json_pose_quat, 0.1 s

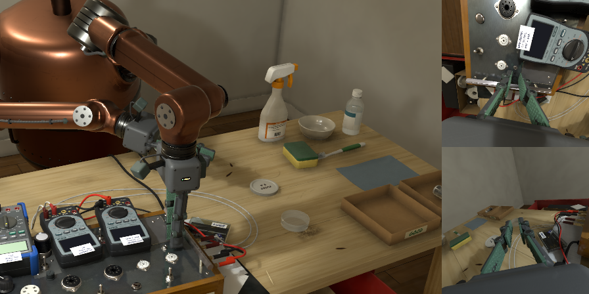R 435 516 937, 7 98 -17, 100 -7 0, 18. L 700 534 902, 0 0 -100, -82 -58 0, 19. Camera 1719 836 1659, -86 -19 -47, -25 97 7
{"right": {"position": [0.435, 0.516, 0.937], "rotation": [0.439, -0.560, -0.523, -0.469], "gripper": 0.018}, "left": {"position": [0.700, 0.534, 0.902], "rotation": [0.000, 0.888, -0.460, 0.001], "gripper": 0.019}}

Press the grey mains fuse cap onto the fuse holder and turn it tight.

{"left": {"position": [0.701, 0.535, 0.901], "rotation": [0.001, 0.929, -0.370, 0.001]}}
